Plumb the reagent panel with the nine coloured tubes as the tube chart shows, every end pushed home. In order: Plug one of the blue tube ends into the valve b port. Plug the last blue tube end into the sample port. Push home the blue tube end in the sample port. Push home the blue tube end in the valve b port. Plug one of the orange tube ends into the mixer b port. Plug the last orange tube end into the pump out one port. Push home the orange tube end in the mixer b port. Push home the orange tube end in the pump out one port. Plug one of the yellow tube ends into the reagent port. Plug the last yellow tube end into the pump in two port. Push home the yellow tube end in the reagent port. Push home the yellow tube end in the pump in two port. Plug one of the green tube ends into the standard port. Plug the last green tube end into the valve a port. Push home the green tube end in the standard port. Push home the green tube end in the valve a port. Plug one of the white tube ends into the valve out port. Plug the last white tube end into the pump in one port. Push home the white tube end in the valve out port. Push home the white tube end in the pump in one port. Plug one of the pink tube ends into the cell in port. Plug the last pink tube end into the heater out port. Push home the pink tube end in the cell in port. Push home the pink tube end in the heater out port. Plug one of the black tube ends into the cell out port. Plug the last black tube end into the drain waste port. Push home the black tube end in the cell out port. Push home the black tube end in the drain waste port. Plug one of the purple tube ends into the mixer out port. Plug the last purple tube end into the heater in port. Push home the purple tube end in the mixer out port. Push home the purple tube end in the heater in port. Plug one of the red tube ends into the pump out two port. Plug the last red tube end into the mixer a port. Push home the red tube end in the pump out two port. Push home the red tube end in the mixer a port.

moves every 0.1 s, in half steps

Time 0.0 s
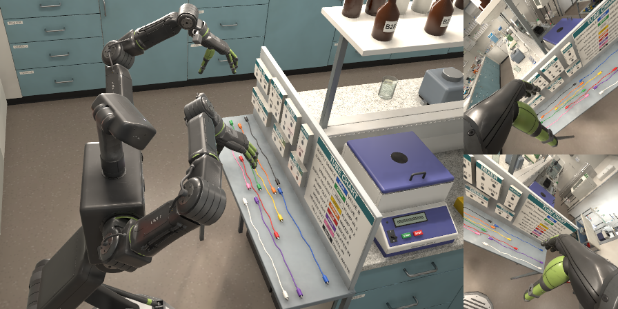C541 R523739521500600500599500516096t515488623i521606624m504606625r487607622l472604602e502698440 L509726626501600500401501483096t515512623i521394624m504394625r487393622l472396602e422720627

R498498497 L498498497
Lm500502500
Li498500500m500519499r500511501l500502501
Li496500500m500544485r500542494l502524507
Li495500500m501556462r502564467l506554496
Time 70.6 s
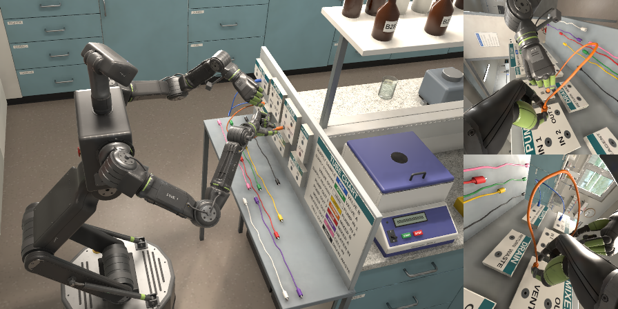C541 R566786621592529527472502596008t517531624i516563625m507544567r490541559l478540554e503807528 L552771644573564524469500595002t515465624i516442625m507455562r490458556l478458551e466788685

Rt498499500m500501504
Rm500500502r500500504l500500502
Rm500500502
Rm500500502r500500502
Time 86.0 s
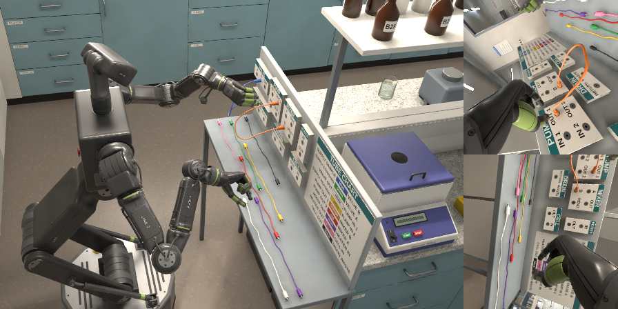C541 R539803543565559452559500581011t515528625i515565626m507544574r490540566l479539560e476813487 L546765642591528531468500595009t515470624i516436625m506457574r490460566l478461560e458800689

L400480479492478520500e521482485
R498498501 L402492477491474523500
L408506483490468521500
L427538497490462517500
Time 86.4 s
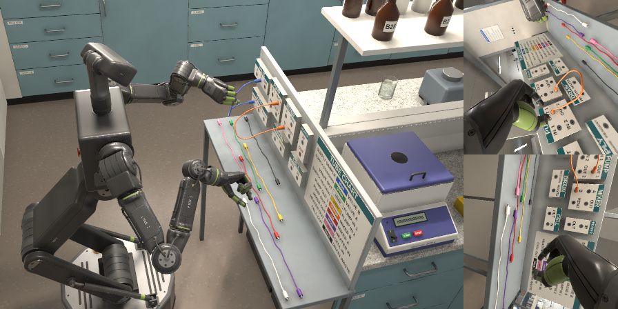C541 R539803543565559453559500581011t515528625i515565626m507544574r490540566l479539560e476813487 L525764638579543544451500587009t515470624i516436625m506457574r490460566l478461560e463796686

L447566507490456514500
L461588514491452511500
L469592519491452508500
L475578517492460506500
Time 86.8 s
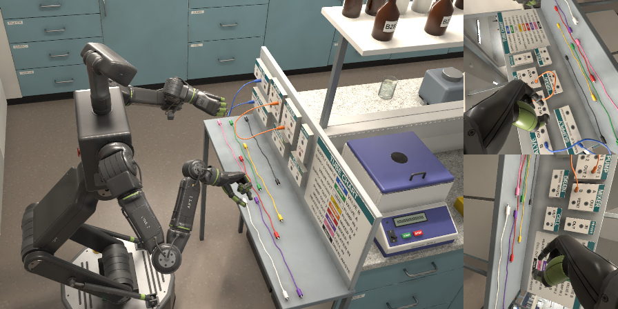C541 R539804544565559453559500581011t515528625i515565626m507544574r490540566l479539560e476813487 L515782641556553564425501566009t515470624i516436625m506457574r490460566l478461560e461803682

L480558514495470503500
L484548509496474505500e496502508
L483548507496476505500e505430550
L483556514496470505500e514364573
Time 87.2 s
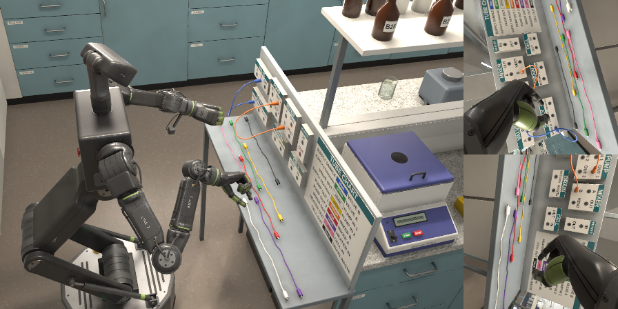C541 R539804543565559453559500581011t515528625i515565626m507544574r490540566l479539560e476813487 L511794643541556572413501549009t515470624i516436625m506457574r490460566l478461560e460801686

L481560522493468505500e513358554
L485538517493478505500e507418524
L493514507e502472506
hold
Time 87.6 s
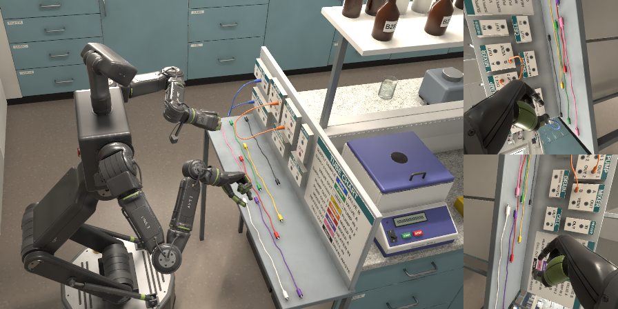C541 R539804544565559452559500581011t515528625i515565626m507544574r490540566l479539560e476814487 L508803646528559576406500535009t515470624i516436625m506457574r490460566l478461560e462782693

hold
hold
hold
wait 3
R527510511502514499500 L502524503500490500500e507494493
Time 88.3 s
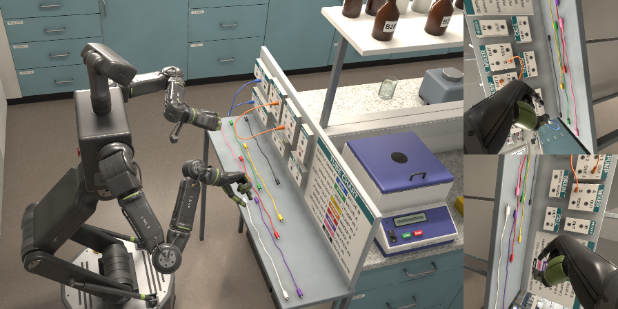C541 R540804543565559452560500580011t515528625i515565626m507544574r490540566l479539560e476814487 L509803646528560575406500534009t515470624i516436625m506457574r490460566l478461560e462782693

R557524524502530499500 L511552505500480500500e516486484
R581536534500542500500 L518574509500472500500e524482474
R593540540502550499500 L524584510499466498500e527496465
R599542541501554497500 L533578513500464500500e525516459
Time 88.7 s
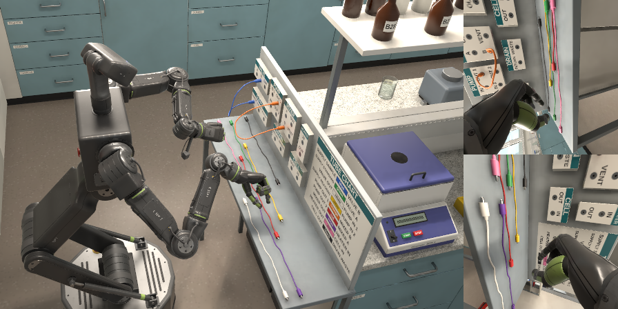C541 R558812550546560434582499557011t515528625i515565626m507544574r490540566l479539560e487819507 L513820648510560580401500513009t515470624i516436625m506457574r490460566l478461560e467779687

R596540541501552497500 L546562514501466502500e522524458
R584536534501544497500 L567540520499468503500
R567528527501536497500 L585522524498468504500
R537514516501520497500 L594510528497468507500
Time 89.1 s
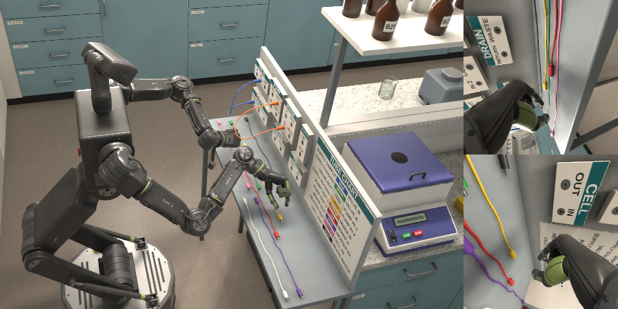C541 R574820556524559423596498529011t515528625i515565626m507544574r490540566l479539560e496817529 L528828652488560579401496487009t515470624i516436625m506457574r490460566l478461560e472784678

L597504528497470507500
L585500524498476504500
R498498497499500498500 L567500520499482503500
L537498511499490503500
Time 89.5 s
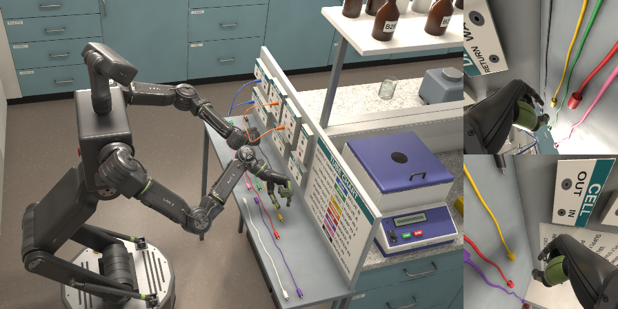C541 R574820555524559423596497528011t515528625i515565626m507544574r490540566l479539560e496817531 L544830657471559575405492470009t515470624i516436625m506457574r490460566l478461560e477784664

R498498501500500500500 L511498505500498500500
L499496503
hold
hold
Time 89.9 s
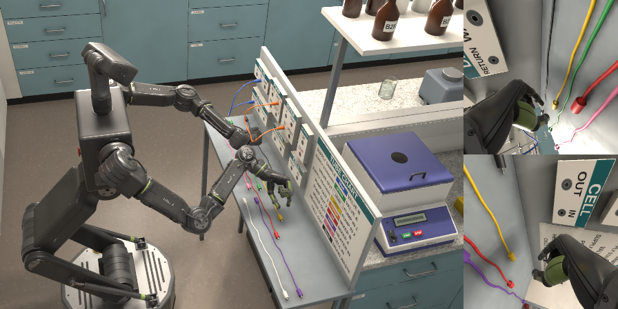C541 R574820556524559423596498528011t515528625i515565626m507544574r490540566l479539560e496817531 L545830657471559575405492470009t515470624i516436625m506457574r490460566l478461560e478784663

hold
R497518502 L498508497498508501500
R493540505499498503500 L498520494497514502500
R492554506499496503500 L498524494498510501500e496504505
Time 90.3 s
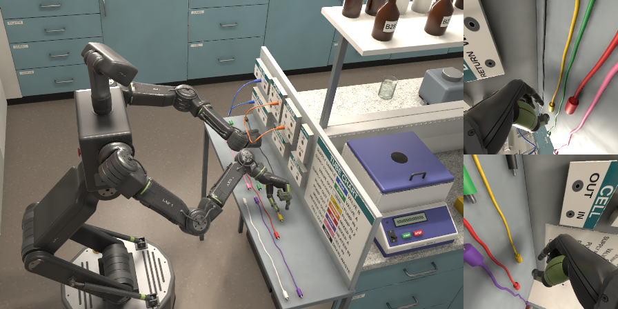C541 R574826556524559423596499529011t515528625i515565626m507544574r490540566l479539560e495818531 L545833656475560576403491476009t515470624i516436625m506457574r490460566l478461560e477785664

R495554506498496501500 L498522497499504498500
R497548502 L499516498499502496500
R497534502 L499512503502504492500
R497520502 L499508503503510486500
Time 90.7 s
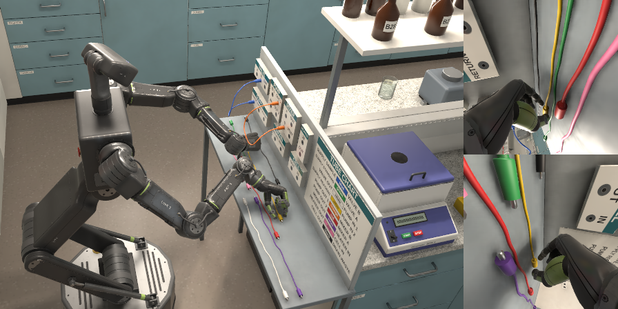C541 R573836557525559423595499530011t515528625i515565626m507544574r490540566l479539560e492822530 L545836656481560578402495479009t515470624i516436625m506457574r490460566l478461560e477786665

R498510501 L499504503503514486500
R497504499 L499500503502510492500
R497500499
L497498499499502498500t500499500
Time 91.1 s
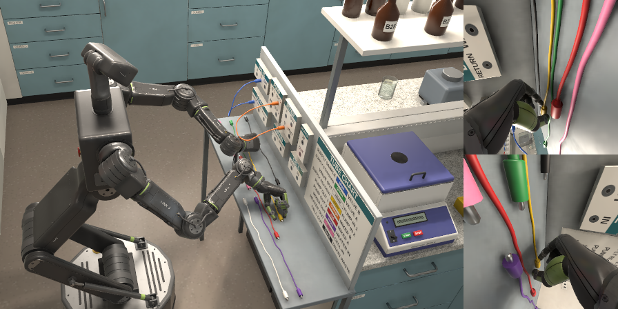C541 R573837557525559423595499530011t515528625i515565626m507544574r490540566l479539560e491823530 L546837656489560579401501485009t515470624i516436625m506457574r490460566l478461560e475787668

Lt500495499i500504499m500500499r500500499l501500499
L498498501500500500500t501490498i501508498m500500497r500500497l501500497
Lt500501500i499500500m500500501r499500500l501500500
Li499497501r500500501l500500501
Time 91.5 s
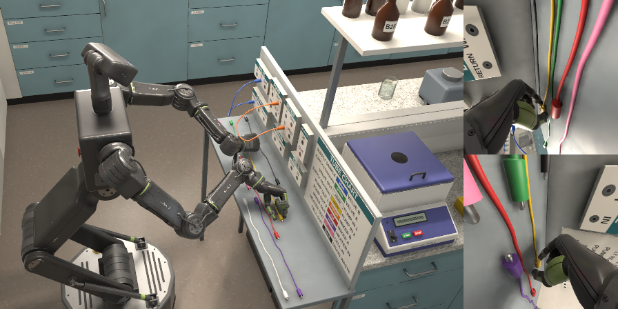C541 R573837557525559423595499530011t515528625i515565626m507544574r490540566l479539560e491823530 L546837656489560579401501485004t515467624i516439625m507457573r490460565l479461558e475787668

Lt500506501i499496501
Lt500503501
hold
L499498503i500501500
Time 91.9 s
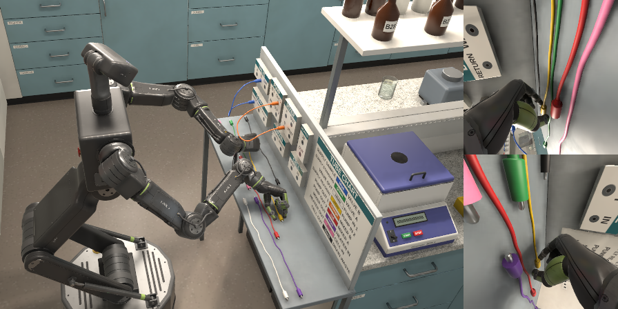C541 R573837557525559423595499530011t515528625i515565626m507544574r490540566l479539560e491823530 L546837656489560579401501485010t514471625i515436625m506457575r490460566l479461560e475787668

Lt501499500i500501500
hold
hold
Lt501499499
Rt500506500i501494500 L497498499500498500500t501493499i501505500
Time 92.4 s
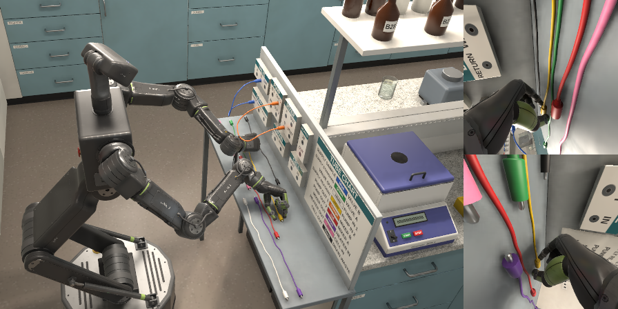C541 R573837557525559423595499530011t515528625i515565626m507544574r490540566l479539560e491823530 L546837657489560579401501485008t515470624i515436625m507457575r490460566l479461560e475787668

L497496499500492500500t501494500
Rt500506500i501494500 Lt500496500
Rt500505500i500494500 L497498499502496499500t500501500
Rt500502500i500498500 Lt500496498i500505498m500500499r500500499
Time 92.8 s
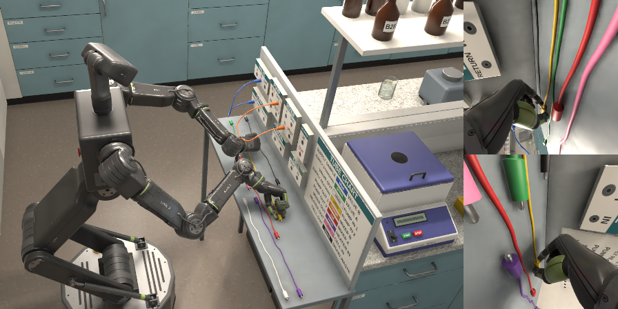C541 R573837557525559423595499530003t515534625i515560626m507544574r490540566l479539560e491823530 L546837656486560579402501481004t515467624i516440626m506457575r490460566l479461560e476787666

Rt501505498i501494498m500500499r500500499l500500499 Lt501491497i501509497m500500497r500500497l500500498
Rt501510496i502490496m500500497r500500497l500500497 Lt501493498i501506498l501500497
Rt501514495i502487495l501500497 Lm500500497r500500497
Rm500500497r500500497 Lm500500497r500500497l501499497
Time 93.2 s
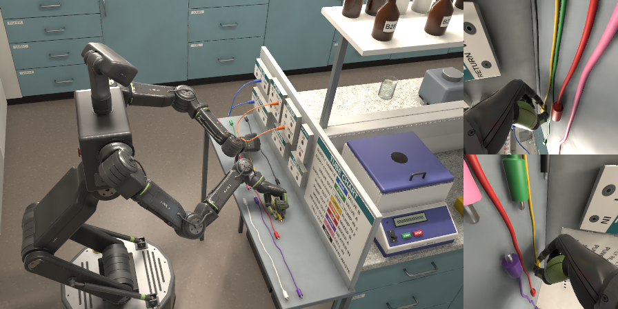C541 R573837557525559423595499530001t515535624i516558625m507544572r490540563l479539557e491823530 L546837656486560579402501481002t515466624i516441625m507457571r490460563l479461557e476787666

Rt502513496i502487496m500500497r500500497l501501497 Lt501493498i501506498m500500497r500500497
Rm500500497 Lm500500497r500500497l500500498
Rm500500497r500500497 Li501507498m500500497r500500497l500500498
R498494501500498500500m500500497r500501497l500500498 L497494499m500500497l500500498
R496486501 L496488501499504498500t501492498m500500497r500499497l500499498
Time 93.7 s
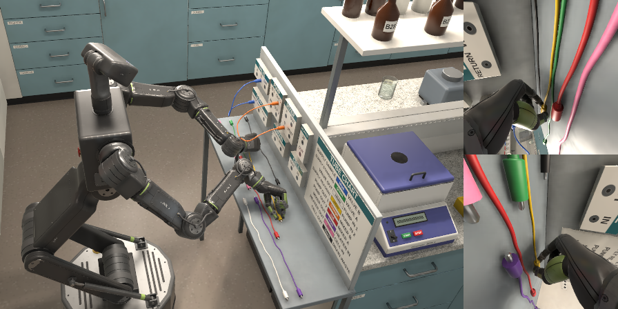C541 R573837557525559423595499531001t515535624i516558626m507544568r490540560l479540554e491823530 L546836656486560579402501481002t515466624i516441625m507456567r491460559l479460554e476787666

R493476500500490500500m500500497r500501497l500500498 L493476500499512498500m500500497l500499498
R486464500500478500500 L488464496498520501500i501508498m500500497
R481458501501472502500m500500497r500501498l500501498 L483458492498528501500t501491497m500499498r499499499l500499499
R480456499501470502500 L482458491500530500500i501509497m500499498l500499499
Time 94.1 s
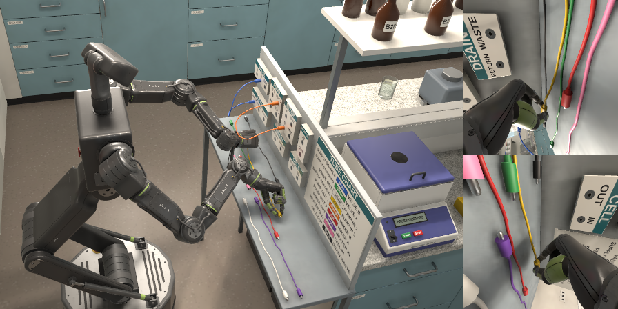C541 R572830557535559427590500543001t515535624i516558626m507544565r490541557l479540552e490822524 L545830655497561579400501495002t515465624i516441625m507456564r490459557l479459552e474783674

R484468501500476500500 L487468495500522500500r499499499
R493484500i502488495m500501499r499501499l500501499 L493486497500510500500i502510497r500498499
L498496501t501490497
hold
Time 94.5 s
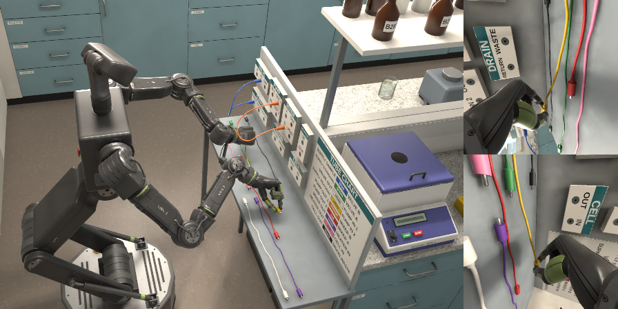C541 R570826557542559431585500552002t515535624i516558625m507545563r490542556l478541551e490822519 L543826654506560579400502506002t515465624i516441625m507455563r490458556l478459551e472781679

hold
R496496501 Lt501489497i501511496
hold
hold
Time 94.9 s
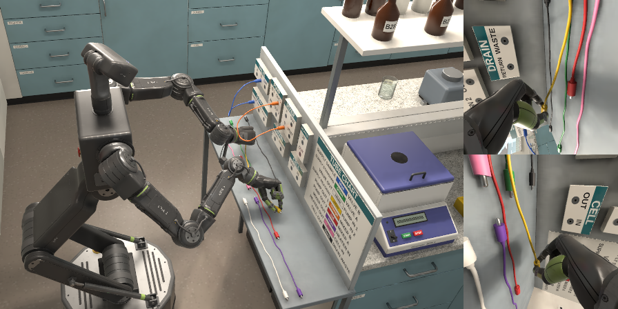C541 R570826557542559431585500552002t515535624i516558625m507545563r490542556l478542550e490822520 L543826655505560580400502505002t515465624i516442625m507455563r490457556l478459551e472781679

hold
Lt501488496
hold
R484488499500498500500 L484494494500502500500
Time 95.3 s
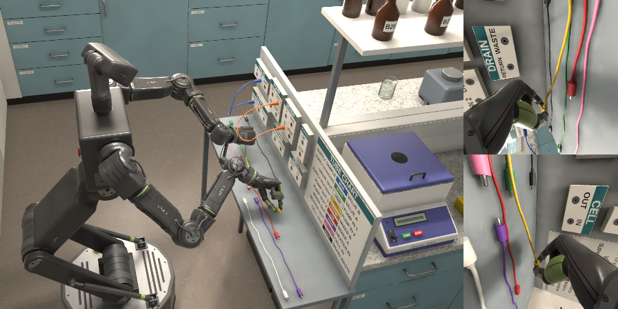C541 R570826557542559431585500552002t515535624i516558625m507545563r490542556l478542550e490822520 L544826654505560579400502505002t515465624i516442625m507455563r490457556l478459551e472781679

R462472494500494500500 L463488484501506502500e497490509
R440454490500490500500 L439480474501508502500e492486517
R422442488500488500500 L421474467501510502500e491492518
R415436493498484501500 L417468464500514500500e491490518
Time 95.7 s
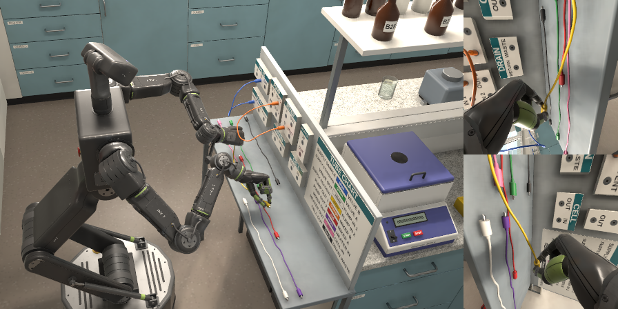C541 R557816555548559435581500559002t515535624i516558625m507545563r490542556l478542550e488821514 L530822648511560579401501513002t515465624i516441625m507455563r490457556l478459551e470779682

R419434502498478501500 L424464467501520502500
R429436520498470501500 L441458470501528502500
R439438542498458501500 L458452471499536503500
R445438557498448501500 L470446474498544501500
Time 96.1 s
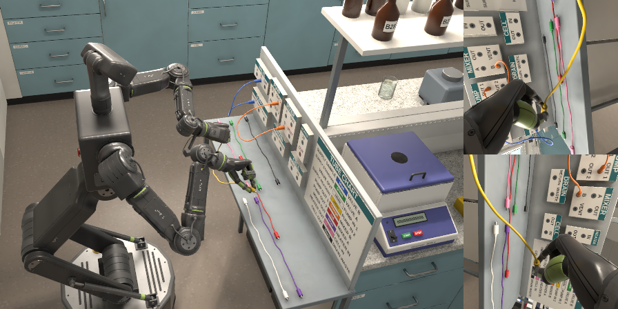C541 R543803562563559449562501578002t515535624i516558625m507545563r490542556l478542550e488819510 L519813641529560575407500536002t515465624i516441625m507455563r490457556l478459551e468775687

R449438567498442501500 L477440477500548500500
R455444565501444502500e517488508 L482444481500546500500e466458545
R462452555501452502500e522476511 L484452484498540501500
R473466538500468500500 L489466488500528500500
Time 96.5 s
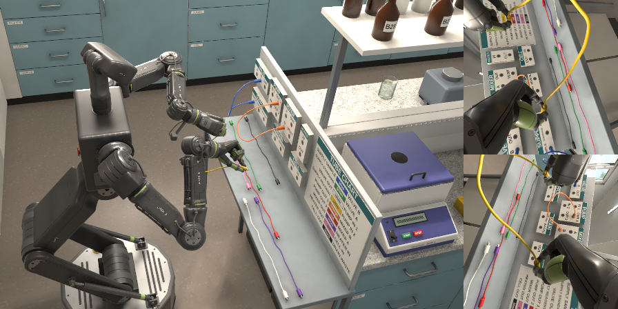C541 R535792575577560476529502596002t515535624i516558625m507545563r490542556l478542550e493815512 L517802636551560562423500563002t515465624i516441625m507455563r490457556l478459551e461767696

R487484516500486500500 L494486495500512500500
hold
hold
L497498499500500500500
hold
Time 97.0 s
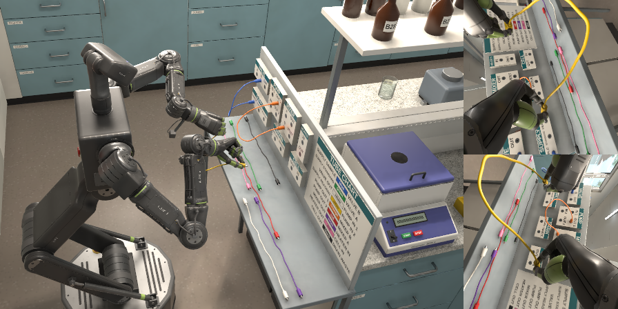C541 R534792577577560479526502597002t515535624i516558625m507545563r490542556l478542550e494814513 L517801636553560560425500566002t515465624i516441625m507455563r490457556l478459551e459766698

hold
hold
hold
B500503500
B500513500
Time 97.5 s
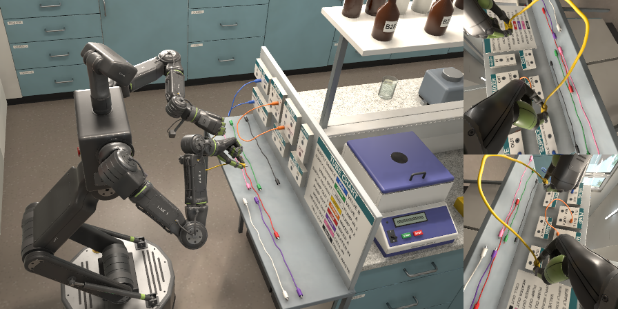C541 R534792577577560479526501597002t515535624i516558625m507545563r490542556l478542550e494814513 L517801636553560561425500566002t515465624i516441625m507455563r490457556l478459551e459766698

B499528500
B499541501
B499550501
R496496508 B499555501
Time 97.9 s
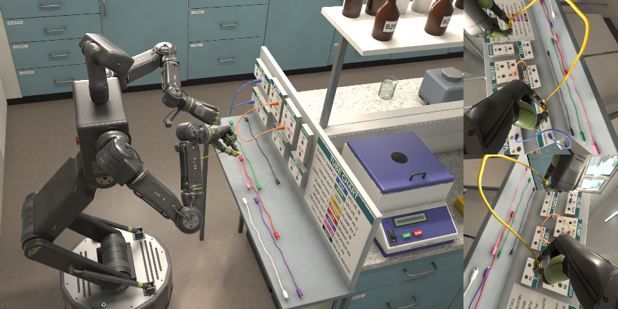C541 R528791596577560479525502597002t515535624i516558625m507545563r490542556l478542550e490813529 L510801655552560561424500565002t515465624i516441625m507455563r490457556l478459551e453766714

B499556500
L500498493 B499551500
B499544501
B500532501
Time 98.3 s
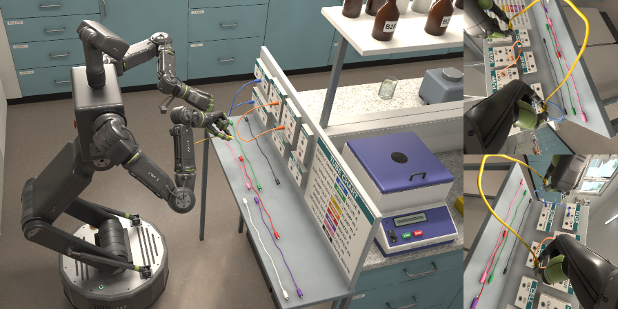C541 R522792616577560478525502597002t515535624i516558625m507545563r490542556l478542550e483814550 L504801676552560560424500565002t515465624i516441625m507455563r490457556l478459551e447766734

B500518500
hold
hold
hold
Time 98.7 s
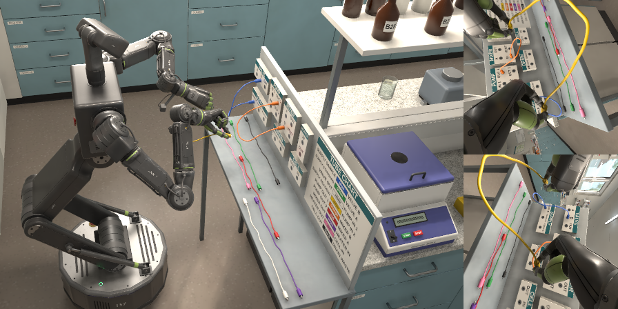C541 R521792617577560479526501597002t515535624i516558625m507545563r490542556l478542550e481814554 L504801676552560561424500566002t515465624i516441625m507455563r490457556l478459551e446766738

hold
hold
hold
hold
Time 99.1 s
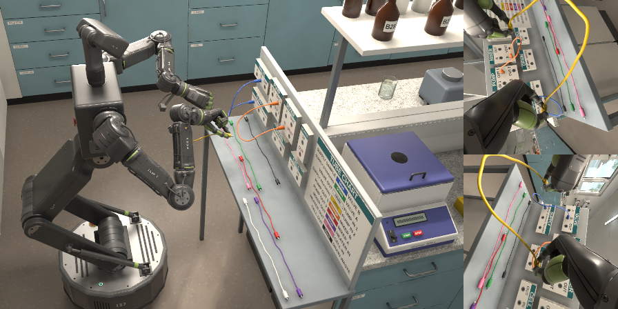C541 R521792618577560479525502597002t515535624i516558625m507545563r490542556l478542550e481814554 L503801677552560561424500565002t515465624i516441625m507455563r490457556l478459551e446766739

hold
hold
R498490526500498500500 L509510477500516500500
R497480556500494500500 L523522455500532500500
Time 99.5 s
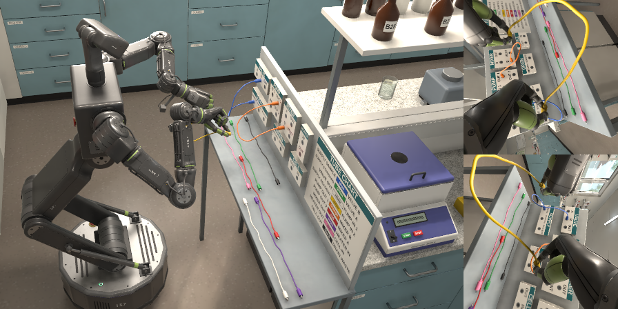C541 R521791621577560480524501597002t515535624i516558625m507545563r490542556l478542550e483813556 L505803673557560556430500571002t515465624i516441625m507455563r490457556l478459551e446766739

R496474575500492500500 L534532443498544501500
R497474580500492500500 L544534436498550501500
R498478567500494500500 L558530450498546501500e504508495
R497482546500496500500 L571518473498538501500e502496499
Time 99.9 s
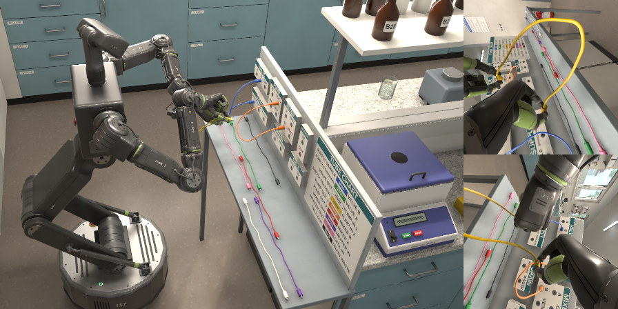C541 R521786637578560483520502598002t515535624i516558625m507545563r490542556l478542550e489809571 L517810662571561535456499590002t515465624i516441625m507455563r490457556l478459551e447770738

R496490522 L587508499497530502500t502488497i501512496e502486499
Re501498504 L598500515497524502500e507476493
R497498499 L602498525498520501500e515468483
L601498528498516501500e523456470
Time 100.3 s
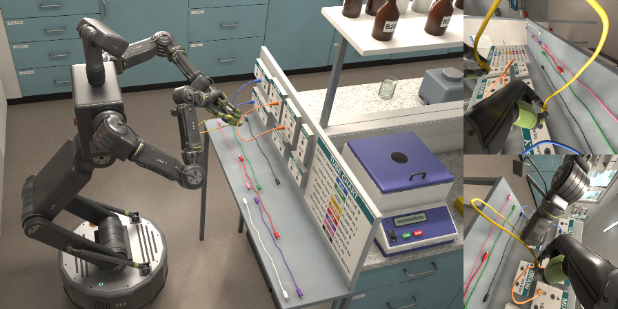C541 R521785639578560484519502598002t515535624i516558625m507545563r490542556l478542550e490807574 L538811665575563523472499596002t516465624i516441625m507455563r490457556l478459551e449765736

L593494526497512499500
L577494525497506499500
L556492518
L537494511
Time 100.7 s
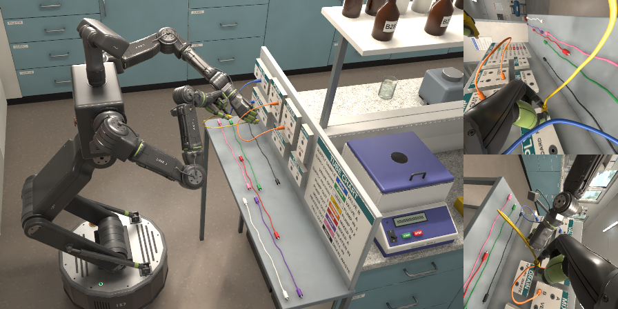C541 R521785639578560484519502598002t515535624i516558625m507545563r490542556l478542550e490807574 L553811669575563519476500597002t516465624i516441625m507455563r490457556l478459551e454756728

L516496506
hold
L497498499
hold
hold
